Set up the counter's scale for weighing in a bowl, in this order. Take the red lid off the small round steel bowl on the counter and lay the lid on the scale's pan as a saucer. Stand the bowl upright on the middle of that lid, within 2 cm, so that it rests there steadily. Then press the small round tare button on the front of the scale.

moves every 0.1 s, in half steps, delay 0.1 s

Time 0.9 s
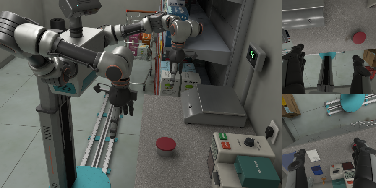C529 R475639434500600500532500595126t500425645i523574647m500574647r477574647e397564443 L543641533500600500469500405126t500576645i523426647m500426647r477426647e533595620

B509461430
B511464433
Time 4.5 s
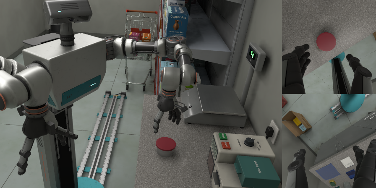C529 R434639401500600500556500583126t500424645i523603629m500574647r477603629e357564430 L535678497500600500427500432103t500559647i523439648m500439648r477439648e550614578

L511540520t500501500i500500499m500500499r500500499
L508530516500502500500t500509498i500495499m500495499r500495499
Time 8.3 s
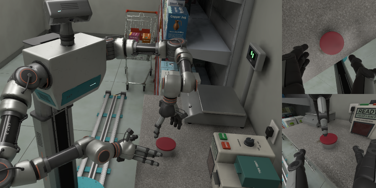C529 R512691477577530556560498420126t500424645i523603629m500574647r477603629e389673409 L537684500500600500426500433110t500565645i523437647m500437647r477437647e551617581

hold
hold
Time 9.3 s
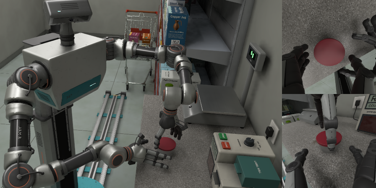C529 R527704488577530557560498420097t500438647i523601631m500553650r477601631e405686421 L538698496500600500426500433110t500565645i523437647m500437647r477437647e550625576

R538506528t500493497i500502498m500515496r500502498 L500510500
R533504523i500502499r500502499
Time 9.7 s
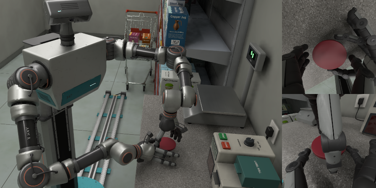C529 R536706494577530557560498420112t500434645i523603629m500564647r477603629e413690426 L538700496500600500426500433110t500565645i523437647m500437647r477437647e550626576

R508500506
R502500501t500499500
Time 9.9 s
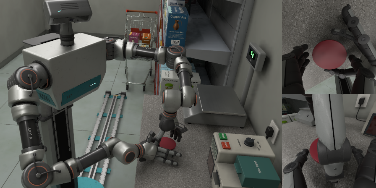C529 R537706495577530556560498420115t500433645i523603629m500566646r477603629e414690427 L538700496500600500426500433110t500565645i523437647m500437647r477437647e550626576

hold
hold
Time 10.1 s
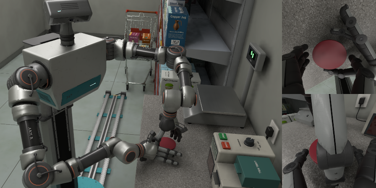C529 R537706495577530556560498420116t500432645i523603629m500566646r477603629e414690427 L538700496500600500426500433110t500565645i523437647m500437647r477437647e550626576

Rt500504500m500496500 Lt500497500i500503500m500503500r500503500
Rt500510500m500491500 Lt500491500i500508500m500508500r500508500
Rt500512500m500487500 Lt500488500i500512500m500512500r500512500
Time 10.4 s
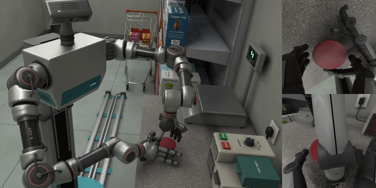C529 R537706495577530556560498420108t500436645i523603629m500562646r477603629e414690427 L538700496500600500426500433104t500562645i523440647m500440647r477440647e550626576

Rt500509500m500487500 Li500512500m500512500r500512500
Rt500506500m500487500 Li500512500m500512500r500512500
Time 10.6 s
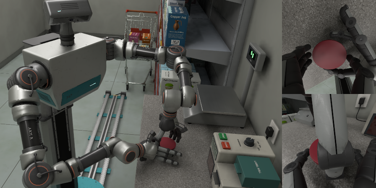C529 R537706495577530556560498420094t500443645i523603629m500554646r477603629e414690427 L538700496500600500426500433091t500556645i523448647m500447647r477448647e550626576

Rt500505500m500487500 Lt500507500i500512500m500501500r500512500
Rt500506500m500488500 Lt500505500i500501500m500501500r500501500
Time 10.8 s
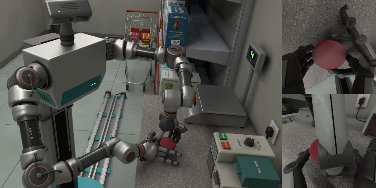C529 R537706495577530556560498420085t500445645i523603629m500548646r477603629e414690427 L538700496500600500426500433091t500557645i523454647m500449646r477454647e550626576

Rt500508500m500501501 Lt500484500i500504500m500508500r500504500
Rt500509500 Lt500464498i500514499m500518500r500515499
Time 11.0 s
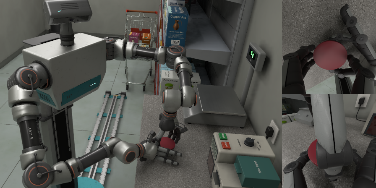C529 R537706495577530556560498420081t500447645i523603629m500546647r477603629e414690427 L538700496500600500426500433090t500558646i523455647m500450646r477454647e550626576

Rt500505500m500485499 Lt500453492i500522497m500525498r500523497
Rt500521499i500497503m500456489r500497503 Lm500526498r500524497
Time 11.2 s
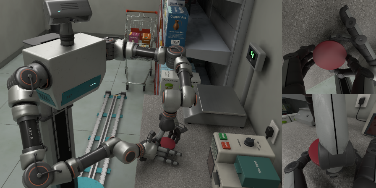C529 R537706495577530556560498420079t500449645i523603629m500546647r477603629e414690427 L538700496500600500426500433086t500554645i523456646m500450646r477454647e550626576

Rt500537493i500494505m500437473r500494505 Lt500452489i500527496m500532496r500530495
Rt500544490i500492506m500436469r500492506 L500498500
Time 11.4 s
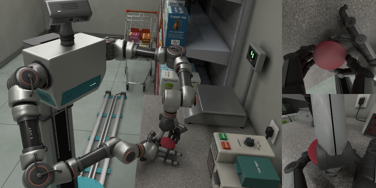C529 R537706495577530556560498420076t500449645i523600632m500543646r477600632e414690427 L538700496500600500426500433086t500554645i523456646m500450646r477454646e550626576

R498498500t500547488i500494505m500435468r500494505 L500492500
R498496500i500494505r500494505 L500484500
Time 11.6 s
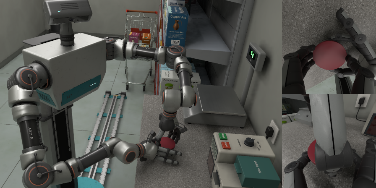C529 R537705495577530556560498420076t500450645i523595635m500543646r477595635e414690427 L538699496500600500426500433086t500554645i523457647m500450646r477455647e550625576

R500496500i500493505m500435467r500493505 L500476500
R500500500i500494504m500435468r500494504 L502472500
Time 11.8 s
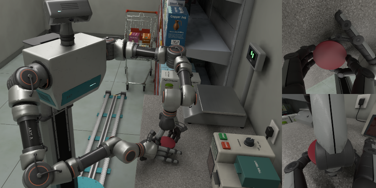C529 R537704495577529557560497420076t500450645i523591639m500543646r477591639e414690427 L538697496500600500426500433086t500554645i523457647m500451647r477455647e550625577

L502466501
Ri500496502r500496502 L505464503
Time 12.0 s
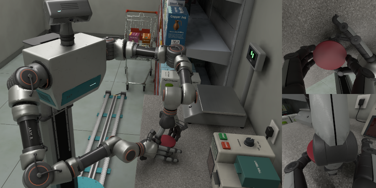C529 R537705495577530556560498420076t500450645i523588640m500543646r477588640e414690427 L539693496500600500426500433086t500554645i523457647m500451646r477455647e550623577

L505474505
Ri500496502r500496502 L508478506
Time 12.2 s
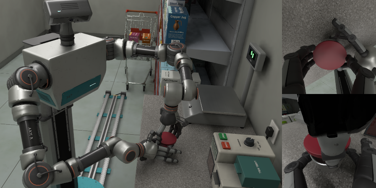C529 R537705495577530556560498420076t500450645i523586642m500543646r477586642e414690427 L539690496500600500426500433086t500554645i523457647m500451646r477455647e550621578

R500498500i500495502r500495502
L500496500
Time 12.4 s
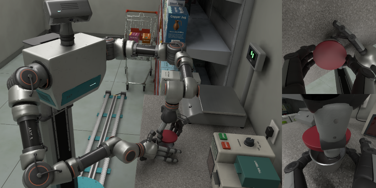C529 R537705495577530556560498420076t500450645i523583643m500543646r477583643e414690427 L540689497500600500426500433086t500554645i523457647m500451646r477455647e551621578

Ri500495502r500495502
Ri500496502r500496502
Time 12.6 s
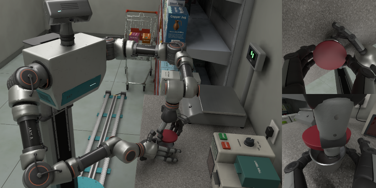C529 R537705495577530556560498420076t500450645i523580644m500543646r477580644e414690427 L540689497500600500426500433086t500554645i523457647m500451646r477455647e551621578

L503500503
L515496519
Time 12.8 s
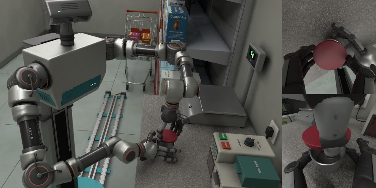C529 R537705495577530556560498420076t500450645i523578645m500543646r477578645e414690427 L540689497500600500426500433086t500554645i523457647m500451646r477455647e551621579

L530492536
L544486553
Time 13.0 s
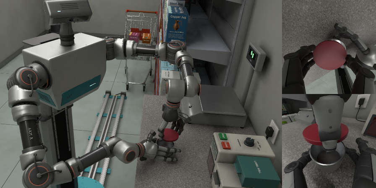C529 R537705495577530556560498420076t500450645i523578645m500543646r477578645e414690427 L544688502500600500426500433086t500554645i523457647m500451646r477455647e551620583

L553484563
L561482569
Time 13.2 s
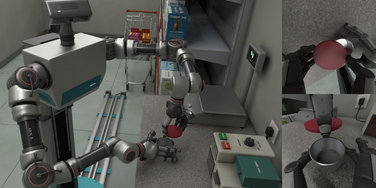C529 R537705495577530556560498420076t500450645i523578645m500543646r477578645e414690427 L551686509500600500426500433086t500554645i523457647m500451646r477455647e552620590

L564480575e502486574
L565480577
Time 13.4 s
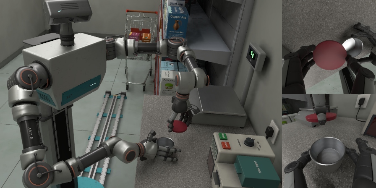C529 R537705495577530556560498420076t500450645i523578645m500543646r477578645e414690427 L558684518500600499426500433086t500554645i523457647m500451646r477455647e553618598

L565480577
L566480574
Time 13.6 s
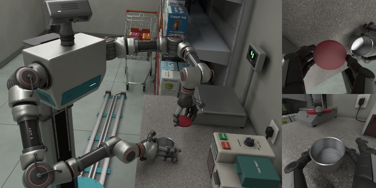C529 R537705495577530556560498420076t500450645i523578645m500543646r477578645e414690427 L563682524500600499426500433086t500554645i523457647m500451646r477455647e553618606

L566480574
L567482576
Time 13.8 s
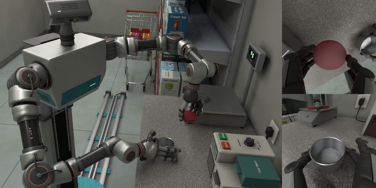C529 R537705495577530556560498420076t500450645i523578645m500543646r477578645e414690427 L573679534500600499426499433086t500554645i523457647m500451646r477455647e552618613

L565482577
L565484577
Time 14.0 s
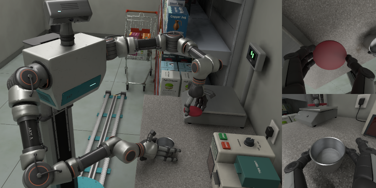C529 R537705495577530556560498420076t500450645i523578645m500543646r477578645e414690427 L580677543500600499426499433086t500554645i523457647m500451646r477455647e551618619

L567486576e489494540
L567488576
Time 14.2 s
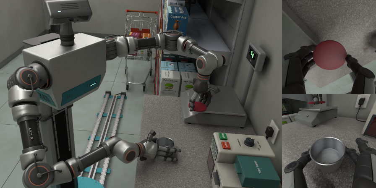C529 R537705495577530556560498420076t500450645i523578645m500543646r477578645e414690427 L587676552500600500426499433086t500554645i523457647m500451646r477455647e549618624

L567490576
L567494576
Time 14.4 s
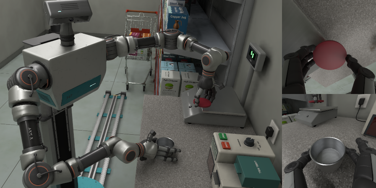C529 R537705495577530556560498420076t500450645i523578645m500543646r477578645e414690427 L595675560500600499426499433086t500554645i523457647m500451646r477455647e548618628

L565498577
L562500575
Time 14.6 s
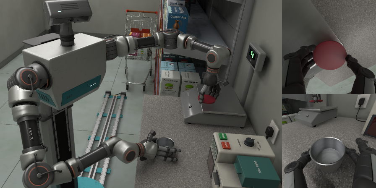C529 R537705495577530556560498420076t500450645i523578645m500543646r477578645e414690427 L600675566499600499426499433086t500554645i523457647m500451646r477455647e548618630

L561500569
L555500562
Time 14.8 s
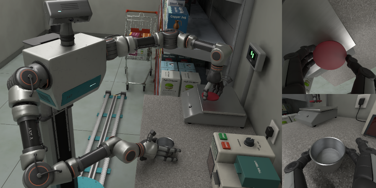C529 R537705495577530556560497420076t500450645i523578645m500543646r477578645e414690427 L609675576499600499426499433086t500554645i523457647m500451646r477455647e547619632

L549502556
L538512544
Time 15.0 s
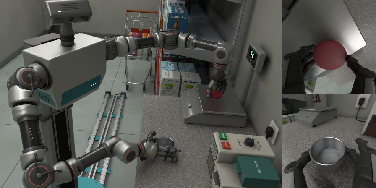C529 R537705495577530556560498420076t500450645i523578645m500543646r477578645e414690427 L613675581499600499426499433086t500554645i523457647m500451646r477455647e547620632

L529524532
L517532520
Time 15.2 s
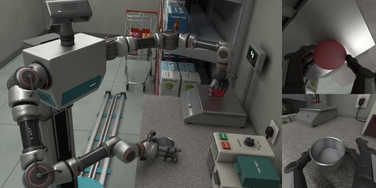C529 R537705495577530556560498420076t500450645i523578645m500543646r477578645e414690427 L617679585500600500426499433086t500554645i523457647m500451646r477455647e548621631

L508532508
L502524501
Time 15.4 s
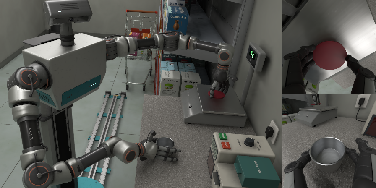C529 R537705495577530556560498420076t500450645i523578645m500543646r477578645e414690427 L617682586500600500426499433086t500554645i523457647m500451646r477455647e548622631

L500516500
L498508500
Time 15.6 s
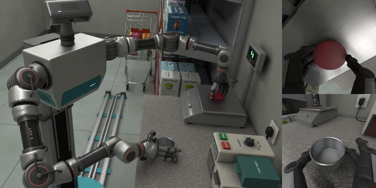C529 R537705495577530556560498420076t500450645i523578645m500543646r477578645e414690427 L617684586500600500426500433086t500554645i523457647m500451646r477455647e548623631

hold
hold
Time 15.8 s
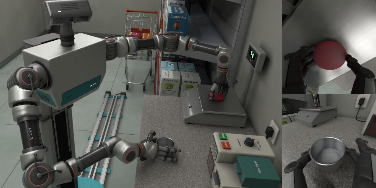C529 R537705495577530556560498420076t500450645i523578645m500543646r477578645e414690427 L617684586500600500426500433086t500554645i523457647m500451646r477455647e548623631

L500504500
L500508500
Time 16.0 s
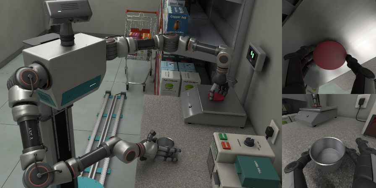C529 R537705495577530556560498420076t500450645i523578645m500543646r477578645e414690427 L617684586500600500426500433086t500554645i523457647m500451646r477455646e548623631

hold
L500508500
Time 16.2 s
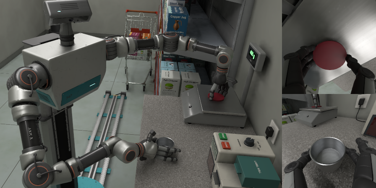C529 R537705495577530556560497420076t500450645i523578645m500543646r477578645e414690427 L617684586501600500426501433086t500554645i523457647m500450646r477455646e548623631

hold
hold
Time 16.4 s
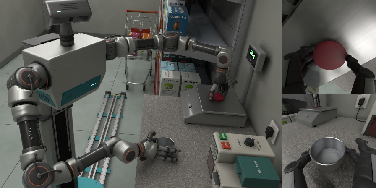C529 R537705495577530556560497420076t500450645i523578645m500543646r477578645e414690427 L617684586501600500426501433086t500554645i523457647m500450646r477455646e548623631

R500494500 L500506500t500474499i500513499m500516500r500515499
R500488500 L500504500t500501500i500500501m500500501r500500501
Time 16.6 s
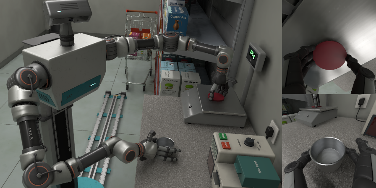C529 R537704495577530556560498420076t500450645i523578645m500543646r477578645e414690427 L617684586501600500426501433086t500554645i523457647m500450646r477455646e548623631

R502484500 L500502500i500499500m500499500r500499500e501494498
R502484500 Lt500501500i500498500m500498500r500498500
